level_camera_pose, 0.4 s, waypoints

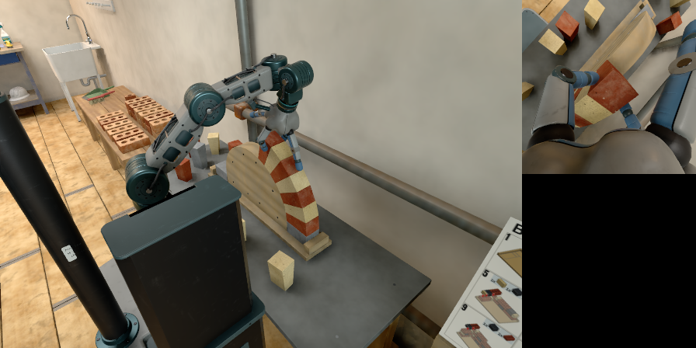R 9 490 907, -25 91 32, 80 0 60, 51, tips 0 -35 157, 126 0 136, 0 35 157, -126 0 136. Base. Camera 821, -4 56 83, 100 7 0
R502623477475591532580500560051t500500500i500500500m500500500r500500500 B500500500

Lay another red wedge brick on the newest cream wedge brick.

R503621476475591532580501560043t500499500m500501500r499500499
